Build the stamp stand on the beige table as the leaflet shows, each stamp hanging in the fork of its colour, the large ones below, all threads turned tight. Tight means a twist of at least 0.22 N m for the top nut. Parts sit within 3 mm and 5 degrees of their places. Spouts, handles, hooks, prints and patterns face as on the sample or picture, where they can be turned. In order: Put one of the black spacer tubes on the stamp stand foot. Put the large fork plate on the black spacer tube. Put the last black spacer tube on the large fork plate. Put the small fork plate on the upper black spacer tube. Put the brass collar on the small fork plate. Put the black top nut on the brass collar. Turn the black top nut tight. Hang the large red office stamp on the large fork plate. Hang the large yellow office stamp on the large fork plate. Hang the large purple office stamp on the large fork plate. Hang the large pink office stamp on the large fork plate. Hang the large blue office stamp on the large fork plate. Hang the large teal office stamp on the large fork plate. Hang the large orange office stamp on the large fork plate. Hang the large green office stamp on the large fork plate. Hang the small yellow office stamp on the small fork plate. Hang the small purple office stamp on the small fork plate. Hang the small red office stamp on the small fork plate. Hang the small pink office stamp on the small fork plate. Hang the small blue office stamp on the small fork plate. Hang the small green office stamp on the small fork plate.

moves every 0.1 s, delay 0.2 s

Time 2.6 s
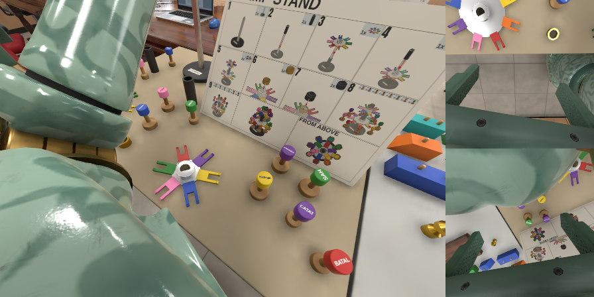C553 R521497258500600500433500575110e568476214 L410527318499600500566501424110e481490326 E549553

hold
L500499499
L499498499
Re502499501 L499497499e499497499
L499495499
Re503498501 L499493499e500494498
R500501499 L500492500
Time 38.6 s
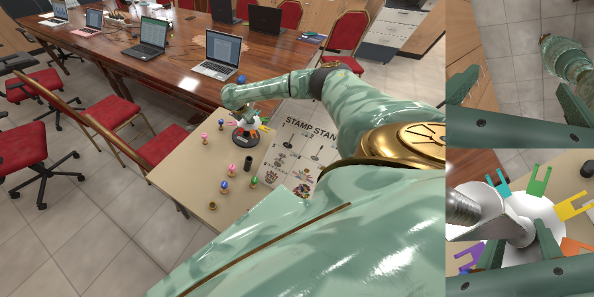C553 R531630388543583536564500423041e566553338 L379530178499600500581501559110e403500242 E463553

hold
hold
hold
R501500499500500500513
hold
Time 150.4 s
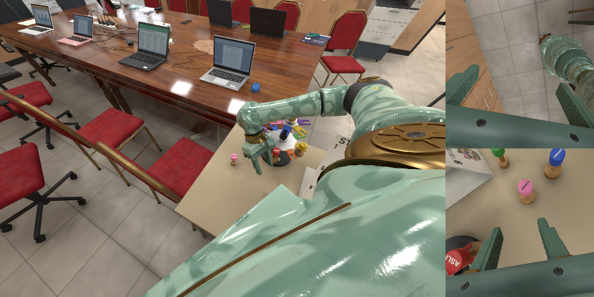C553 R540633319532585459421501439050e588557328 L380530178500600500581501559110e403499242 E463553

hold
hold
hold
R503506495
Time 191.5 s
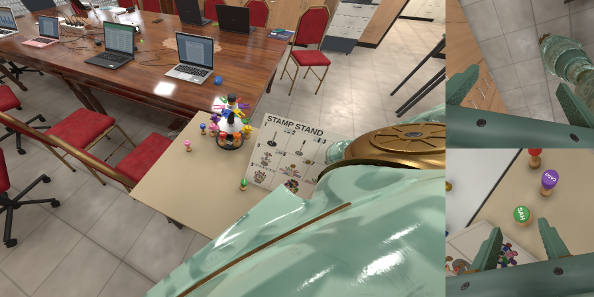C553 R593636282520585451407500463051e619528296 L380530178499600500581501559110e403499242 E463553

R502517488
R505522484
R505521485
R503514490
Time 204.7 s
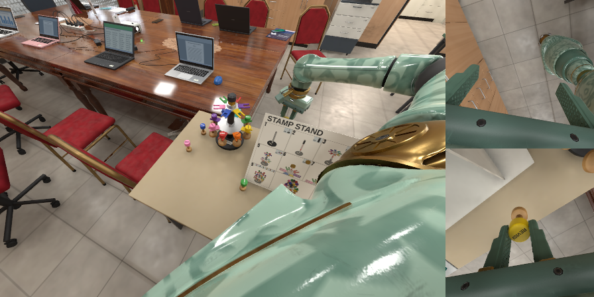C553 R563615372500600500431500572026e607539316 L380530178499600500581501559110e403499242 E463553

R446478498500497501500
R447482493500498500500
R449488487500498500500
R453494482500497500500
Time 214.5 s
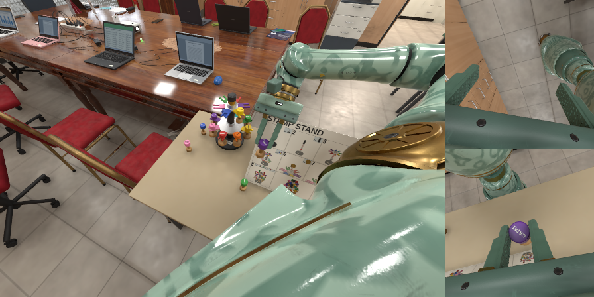C553 R525586318466575443415501552026e607535315 L380529178499600500581501559110e403499242 E463553

R498499548500515501500
R514508552500511501500
R523513553501508500500
R527516554501508499500
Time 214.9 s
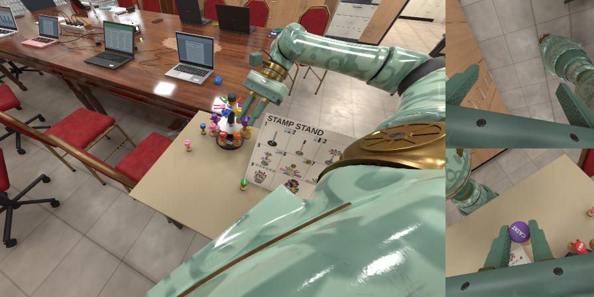C553 R516581335451574454432500573026e603542320 L380529178500600500581501559110e403499242 E463553

R527516554501508499500
R526517554500508500500
R523519553500510500500e481513513
R513523550501514499500
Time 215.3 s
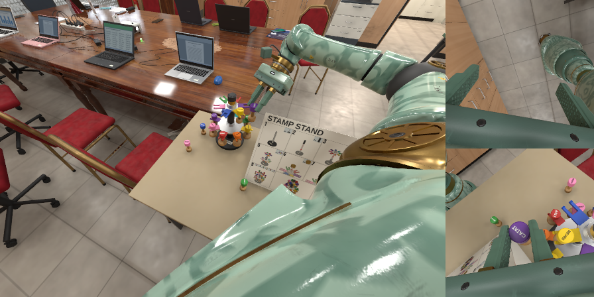C553 R526587358446574460441500581026e600546322 L380529178500600500581501559110e403499242 E463553

R503526545501518499500
R497525533501517499500
R496518521501513499500
R497509510501508500500
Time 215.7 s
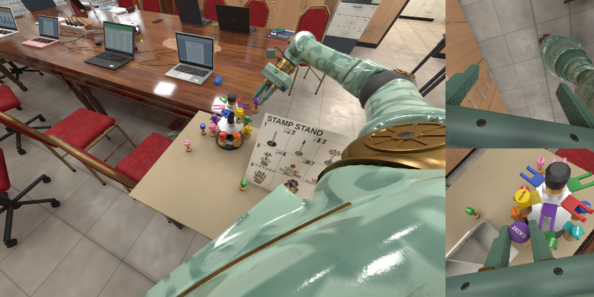C553 R531596379439574471457501590026e591553327 L380530178500600500581501559110e403499242 E463553

hold
hold
R500500500
R499500500
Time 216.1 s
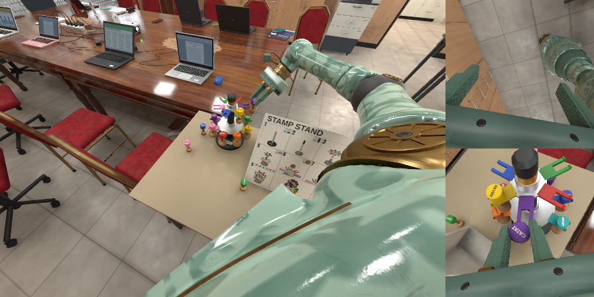C553 R530601384436574479469500595026e590555328 L380530178499600500581501559110e403499242 E463553

R494500501
R488500501
R483500500
R482501499
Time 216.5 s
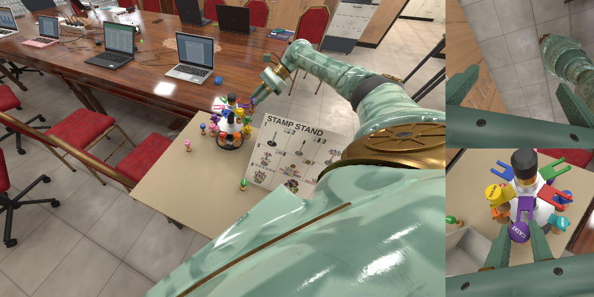C553 R529601385436574479469500595026e589555328 L380530178499600500581501559110e403499242 E463553

R486502499
R491502499
R496504499
R498505500
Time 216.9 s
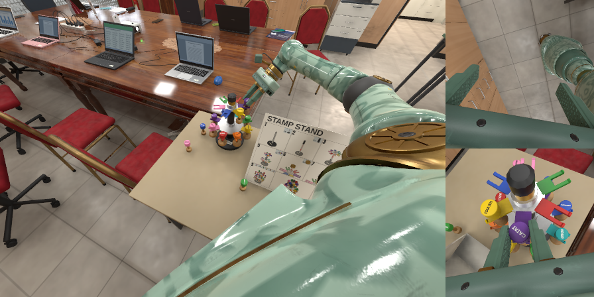C553 R523602385436574479469500595026e586557329 L380530178499600500581501559110e403499242 E463553

hold
hold
hold
hold
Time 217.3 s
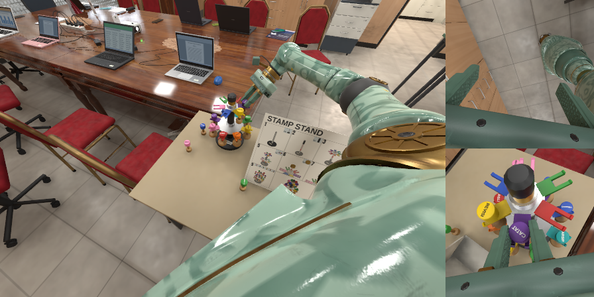C553 R521604384436574479469500595026e585558329 L380530178499600500581501559110e403499242 E463553

R501499500500500500514
hold
hold
R500500499
R500499499
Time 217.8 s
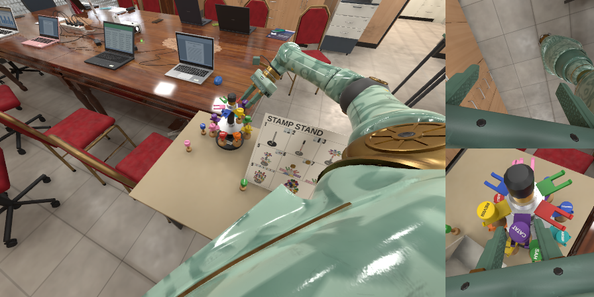C553 R521604385436574479469500595040e585558330 L380530178499600500581501559110e403499242 E463553

R503496500
R506492501500500500503
R509486500
R510479496500500500504
R503471484
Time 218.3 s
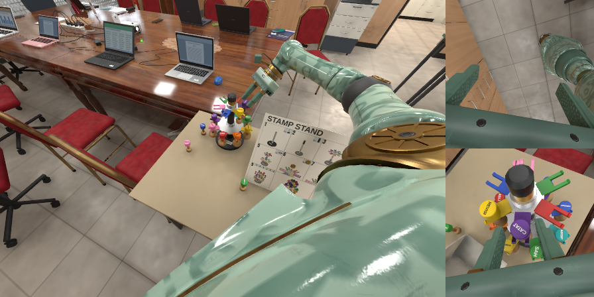C553 R523601385436574479469500595043e586557329 L380530178499600500581501559110e403499242 E463553

R494467472500500500503
R488465461500499500500
R487468456500498499500
R495481453502493498500
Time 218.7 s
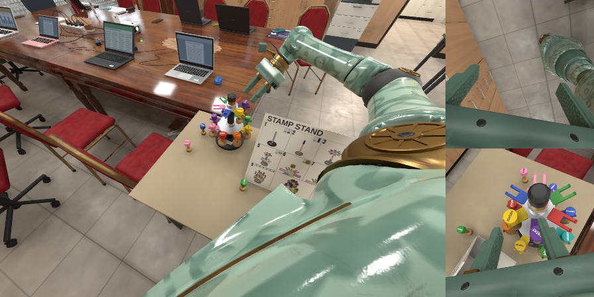C553 R523589377436575480469500595050e593551326 L380530178499600500581501559110e403499242 E463553

R507497453503487496500
R520513452504481493500
R528525452505477492500
R532530452505475492500
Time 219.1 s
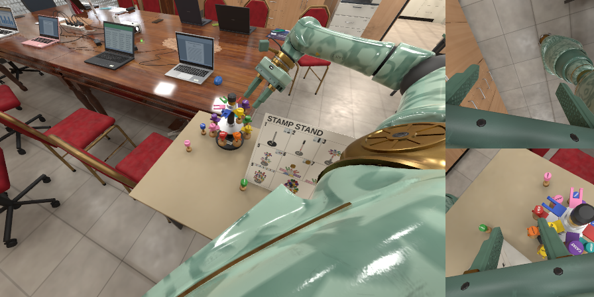C553 R523584357443579475457498590050e603541319 L380530178499600500581501559110e403499243 E463553

R534530452504475492500
R534530451503474492500
R534530451501473493500
R535530451499473493500
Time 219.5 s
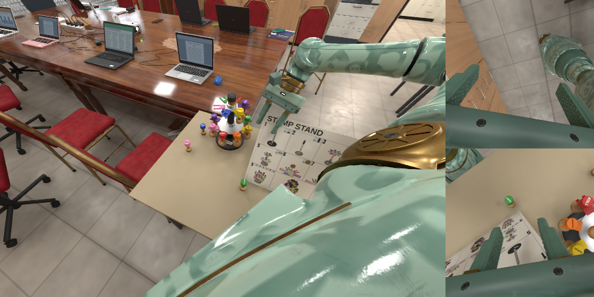C553 R536596337463586465429498570050e610531312 L380530178499600500581501559110e403499242 E463553

R534529452498473494500
R534528452497473495500
R534528452495473496500e502501498
R534528452493474496500e501507501
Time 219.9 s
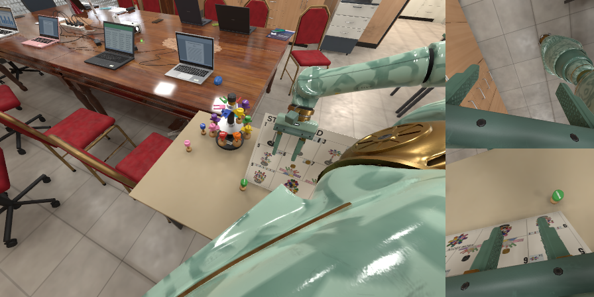C553 R550609317487588455408506538050e611525308 L380530178499600500581501559110e403499242 E463553

R534527453492475496500
R534527452491475497500
R533527452489475498500
R532525452488476498500
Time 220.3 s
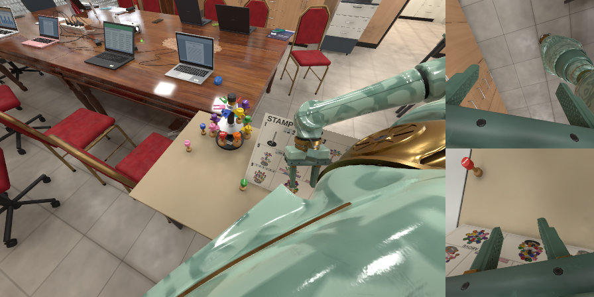C553 R565620297510583446401512500050e612527308 L380530178499600500581501559110e403499242 E463553

R531523452488478498500
R529520451488480499500
R527518448487482500500
R525516448487484500500
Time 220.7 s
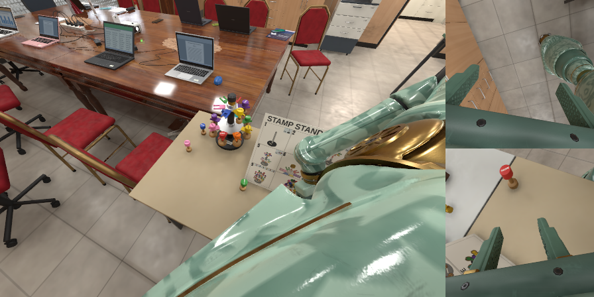C553 R578631276531573439407511465050e610536312 L380530178499600500581501559110e403499242 E463553

R523513451488485500500
R517509463491489500500
R511506477494493500500
R505503490
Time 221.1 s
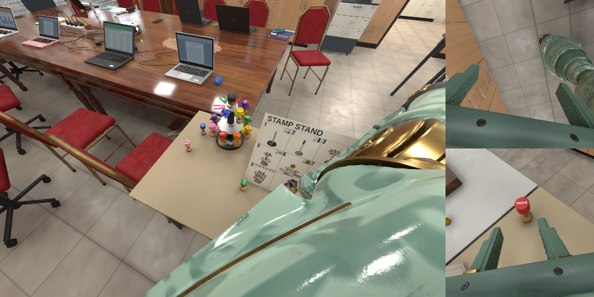C553 R588638254546561436418502443050e609550312 L380530178499600500581501559110e403499242 E463553

hold
R500499500500500500500
hold
R501501499
R503505495
R506509489
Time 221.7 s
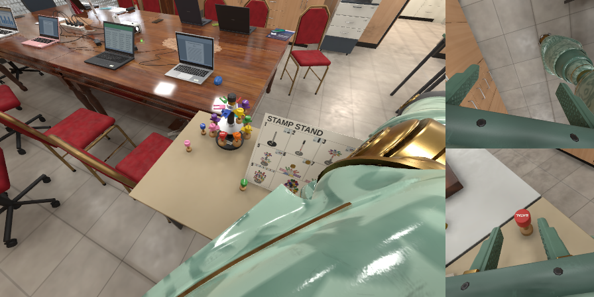C553 R590639251549559435420500440050e608554311 L380530178499600500581501559110e403499242 E463553

R509514483
R511516480
R510513484
R506507491
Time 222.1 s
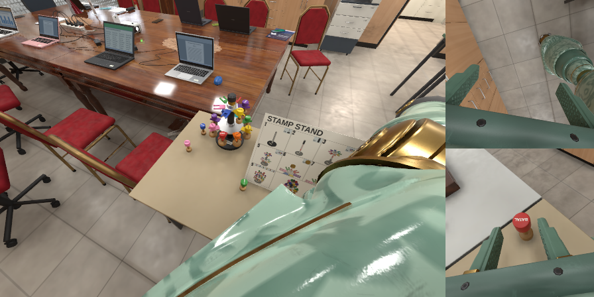C553 R592643246549559435420500440050e608558310 L380530178499600500581501559110e403499242 E463553

R502503497
hold
hold
R500500500500500500466
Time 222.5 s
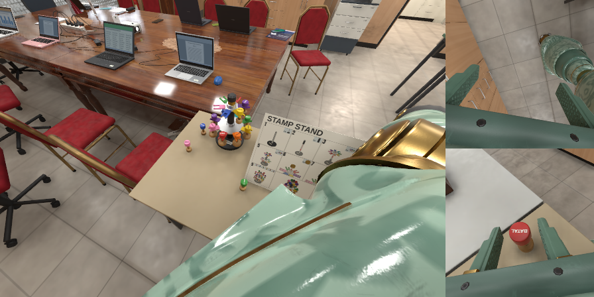C553 R595646242549559435420500440050e608561308 L380530178499600500581501559110e403499242 E463553

hold
hold
hold
hold
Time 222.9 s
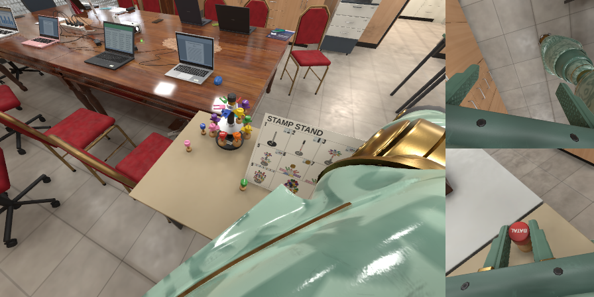C553 R595647242549559435420500440026e608561308 L380530178499600500581501559110e403499242 E463553

hold
R500495500
R500489500
R500479503501501500500
R498473509503503500500
R494479524508508499500
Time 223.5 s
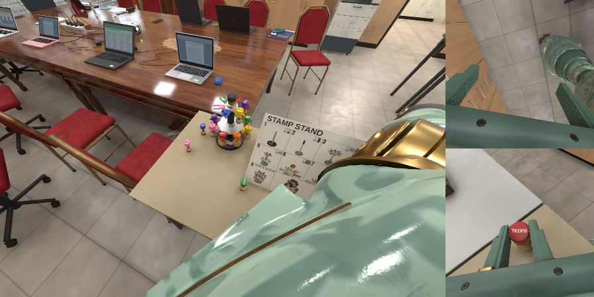C553 R595644242548559435420500440026e608559308 L380530178499600500581501559110e403499242 E463553

R489491538512513499500
R484499550516516500500
R478502554517517500500
R470496551514516500500
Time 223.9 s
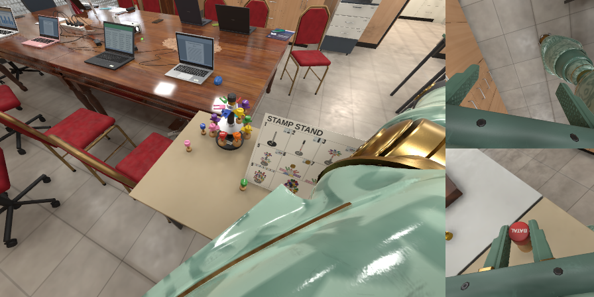C553 R593637252542566437414507449026e610545311 L380530178499600500581501559110e403499243 E463553

R462488546511514500500
R457481542510512501500
R455479539509511501500
R454479538508511501500
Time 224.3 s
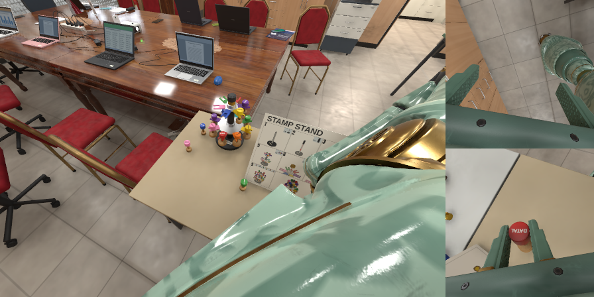C553 R580634273529578444405515473026e610535312 L380530178499600500581501559110e403499242 E463553

R453479539507512501500
R453478539507512501500
R454478539507512502500
R453478539506512502500
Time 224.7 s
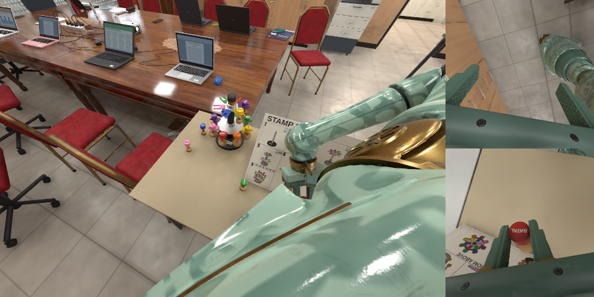C553 R561625290519585450402516491026e609535313 L380530178499600500581501559110e403499242 E463553

R453478539505512502500
R453478539505512502500e479525518
R452478540506513503500e476522519
R452478540506513503500e473520520
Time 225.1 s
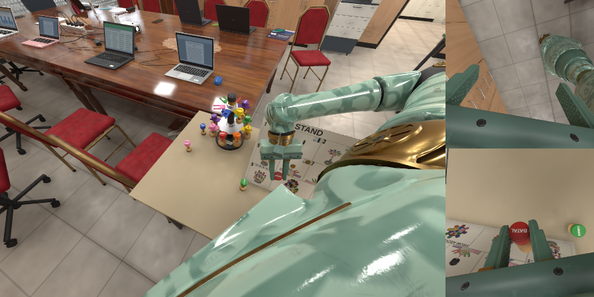C553 R542616307509589456401514510026e605545317 L380530178499600500581501559110e403499243 E463553

R454478539505513503500
R454478540505513503500
R453478539505513503500
R453478539504513503500
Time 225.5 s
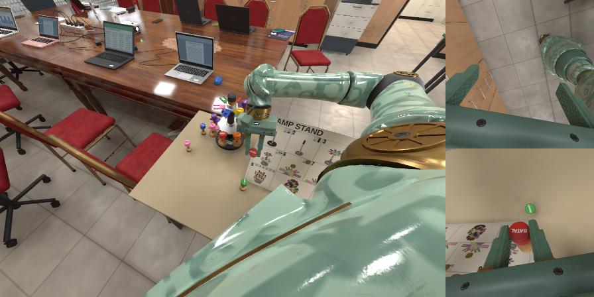C553 R522606324498592462405509529026e593553326 L380530178499600500581501559110e403499242 E463553

R453477539504513504500
R454477540504513504500
R455478540503513504500
R459480542503515505500e463499510
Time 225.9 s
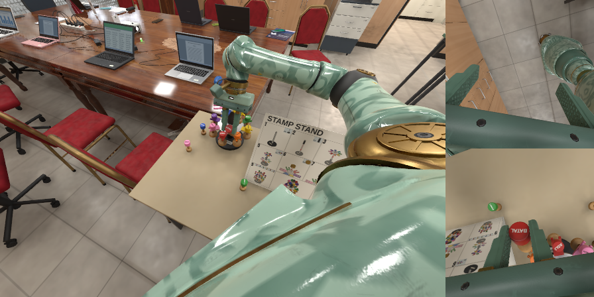C553 R502596341487594468412504547026e577555334 L380530178499600500581501559110e403499242 E463553

R467483544504517506500e471500506
R485489550503522509500e488503502
R502495556502527512500
R514500560500530514500
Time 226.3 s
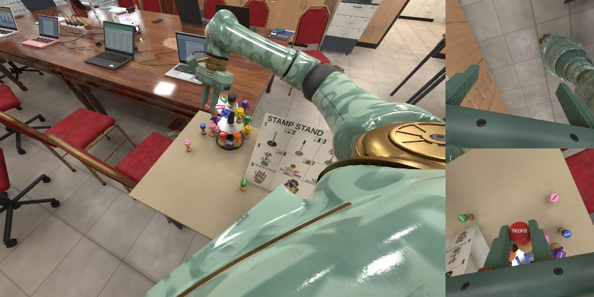C553 R485587359475594476424496564026e561554339 L380530178499600500581501559110e403499242 E463553

R520501562499531515500
R522502562497531517500
R523501562496531518500
R524502560494529519500
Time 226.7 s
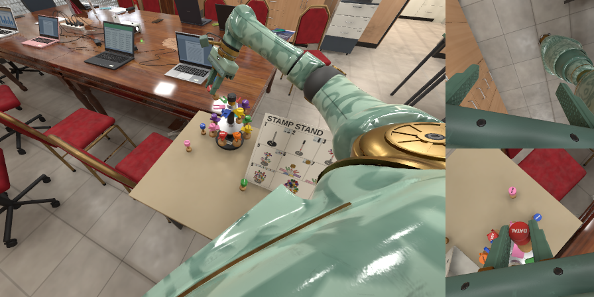C553 R488585383451587490458486589026e564556338 L380530178499600500581501559110e403499242 E463553

R525504556492526519500
R529511539493521516500
R533520518495516512500
R539529496497511508500
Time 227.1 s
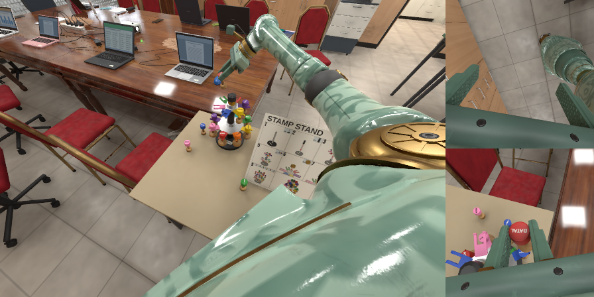C553 R497585408429570507501491600026e564557338 L380530178499600500581501559110e403499242 E463553

R539532481498506506500
R531526479498503504500
R521518485498502502500
R510509492
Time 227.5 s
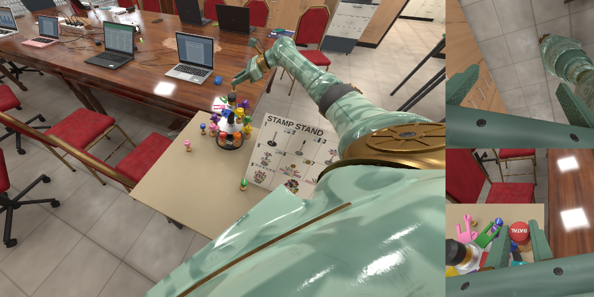C553 R512596409422560516519498598026e578564331 L380530178499600500581501559110e403499242 E463553

R503503497
hold
hold
hold
